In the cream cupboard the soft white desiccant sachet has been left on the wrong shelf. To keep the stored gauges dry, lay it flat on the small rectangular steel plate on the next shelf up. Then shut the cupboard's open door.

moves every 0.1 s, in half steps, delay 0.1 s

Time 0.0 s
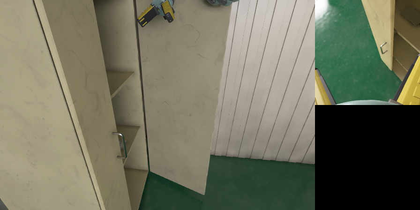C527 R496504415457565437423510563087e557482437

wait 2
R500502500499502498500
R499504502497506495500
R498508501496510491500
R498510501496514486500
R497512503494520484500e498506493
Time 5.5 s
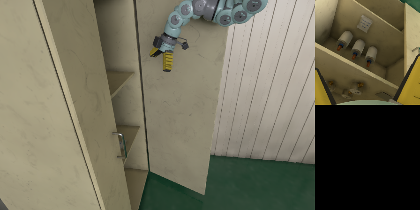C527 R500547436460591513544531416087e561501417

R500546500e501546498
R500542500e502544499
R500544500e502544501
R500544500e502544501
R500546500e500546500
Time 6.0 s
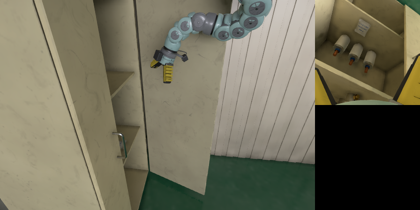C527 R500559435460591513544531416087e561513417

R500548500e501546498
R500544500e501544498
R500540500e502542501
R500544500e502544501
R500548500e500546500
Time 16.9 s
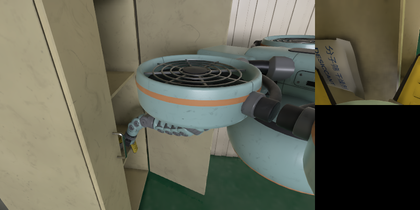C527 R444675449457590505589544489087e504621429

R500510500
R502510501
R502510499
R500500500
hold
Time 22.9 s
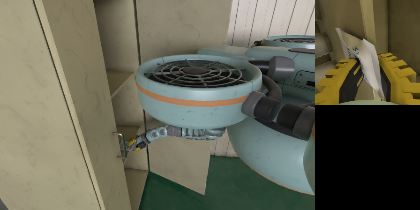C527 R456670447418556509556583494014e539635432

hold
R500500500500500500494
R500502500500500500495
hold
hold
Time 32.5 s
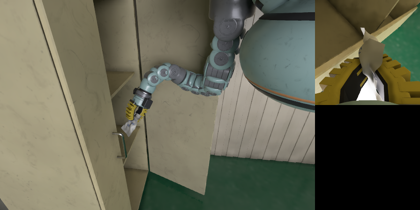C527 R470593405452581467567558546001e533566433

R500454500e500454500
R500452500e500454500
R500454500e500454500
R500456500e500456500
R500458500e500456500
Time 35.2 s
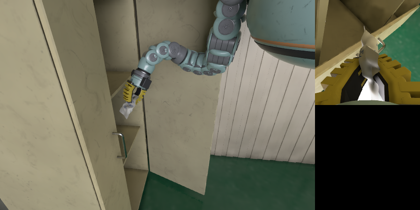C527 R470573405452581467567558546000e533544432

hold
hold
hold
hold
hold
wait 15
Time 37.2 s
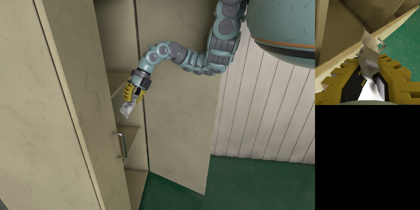C527 R470573405452581467567558546000e533544432

hold
hold
hold
hold
hold
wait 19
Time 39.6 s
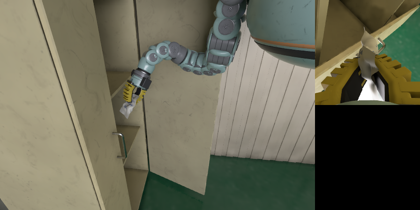C527 R470573405452581467567558546000e533544432

hold
hold
hold
hold
hold
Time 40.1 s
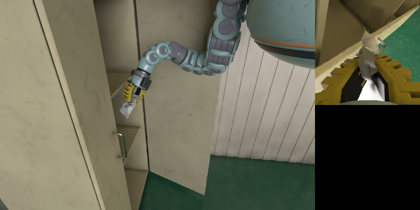C527 R470573405452581467567558546000e533544432

hold
hold
hold
hold
hold
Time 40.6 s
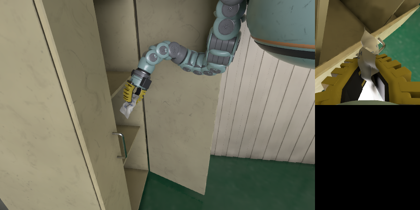C527 R470573405452581467567558546000e533544432

hold
hold
hold
hold
hold
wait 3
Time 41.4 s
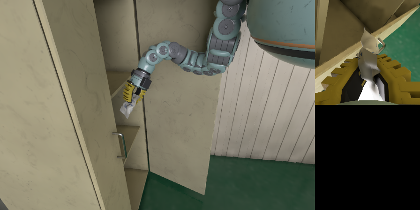C527 R470573405452581467567558546000e533544432

hold
hold
hold
hold
hold
hold
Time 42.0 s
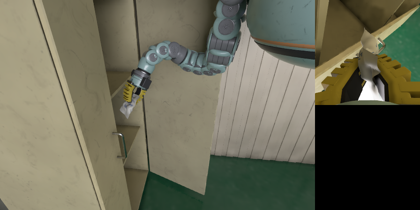C527 R470573405452581467567558546000e533544432

hold
hold
hold
hold
hold
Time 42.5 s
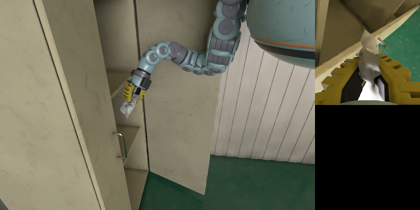C527 R470573405452581467567558546000e533544432

hold
hold
hold
hold
hold
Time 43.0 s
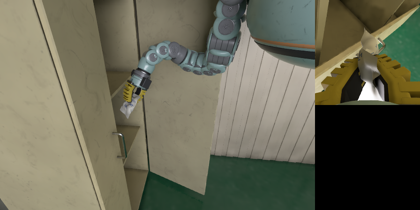C527 R470573405452581467567558546000e533544432

hold
hold
R503484505498494506500
R506468508495488509500
R509452513494480513500
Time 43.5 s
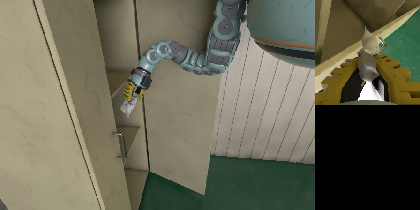C527 R471571405451580465564560547000e533544433

R506442516491476516500
R491430523491476518500
R471424527490478520500e471470537
R443428532495484519500e451462534
R426440535498492516500
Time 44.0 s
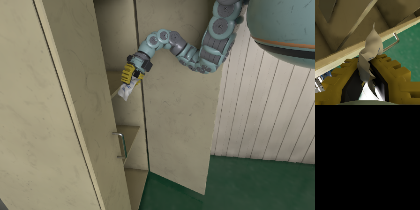C527 R468554411448569450545572553000e532539440

R416448530501496513500
R411452527501498511500
R407460513499500510500
R404470493498500508500
R412488467497500503500
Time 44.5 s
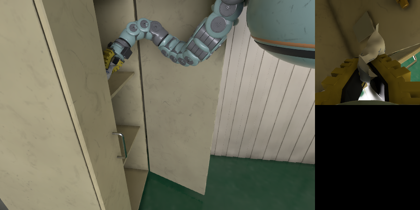C527 R446542417443563447535577554000e514530442

R422500446496498499500
R435512436495498495500
R444514434495498495500
R450516436495500495500
R452516436497500495500
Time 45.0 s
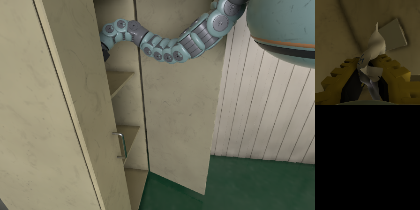C527 R428543403447562442535579551000e495526430

R452516441497500495500
R456516442497498495500
R464526450497498495500
R472536461497500497500
R482548476
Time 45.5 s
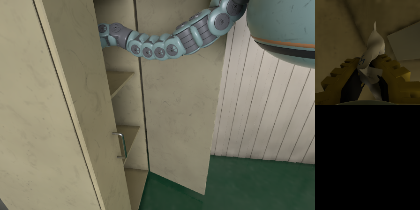C527 R418546389450561439537579549000e484523417

R495554490
R499550502502502499500
R504544507505500495500
R506532508508500494500
R508522509510500493500
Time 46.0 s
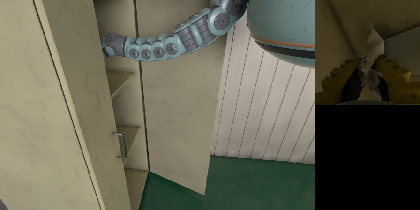C527 R416559387452563439539577550000e482526413

R508518509510502493500
R504514507508502494500
R503510503505500495500
hold
hold
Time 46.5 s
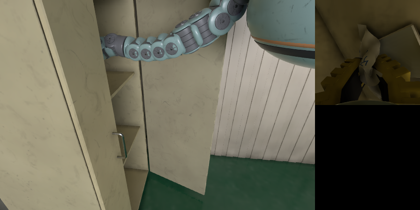C527 R417563388455570444543572555000e482526412

hold
hold
hold
hold
hold
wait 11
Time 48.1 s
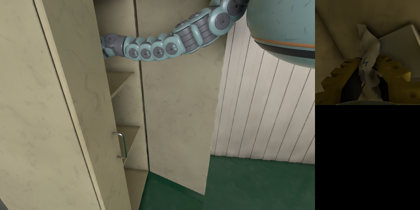C527 R417563388455570444543572555000e482526412

hold
hold
hold
hold
hold
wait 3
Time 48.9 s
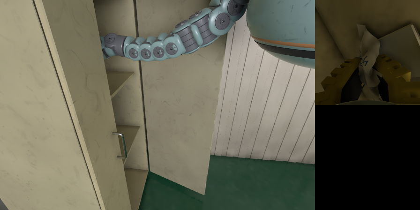C527 R417563388455570444543572555000e482526412

hold
hold
hold
hold
hold
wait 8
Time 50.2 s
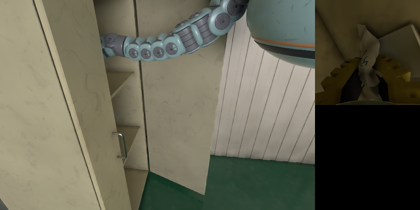C527 R417563388455570444543572555000e482526412

hold
hold
hold
hold
hold
hold
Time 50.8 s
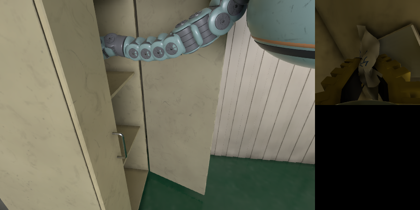C527 R417563388455570444543572555000e482526412

hold
hold
hold
hold
hold
hold
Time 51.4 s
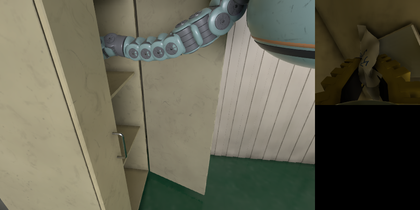C527 R417563388455570444543572555000e482526412

hold
hold
hold
hold
hold
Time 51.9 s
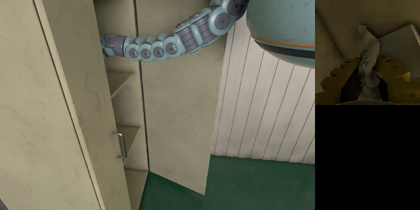C527 R417563388455570444543572555000e482526412

hold
hold
hold
hold
hold
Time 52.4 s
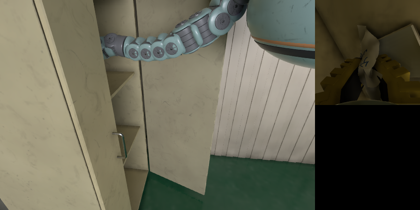C527 R417563388455570444543572555000e482526412

hold
hold
hold
hold
hold
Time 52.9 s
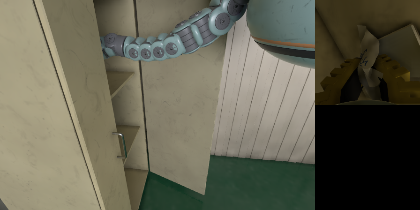C527 R417563388455570444543572555000e482526412

hold
hold
hold
hold
hold
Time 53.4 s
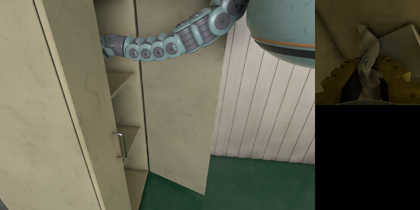C527 R417563388455570444543572555000e482526412

hold
hold
R500500500500500500540
R500498500500500500540
R500496500500500500540
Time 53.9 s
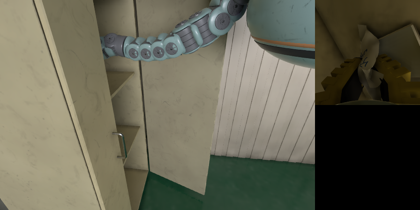C527 R417563388455570444543572555000e482526412

R500494500500500500540
R501492502500500500532
R503490503
R504490507
R507490510
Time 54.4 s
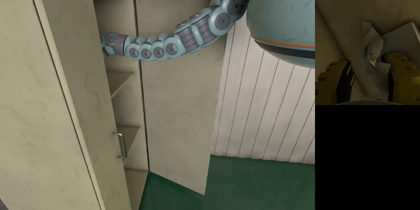C527 R418561389455570444543572555043e482526413

R512490518
R515492521
R520496524
R522496525
R521492527
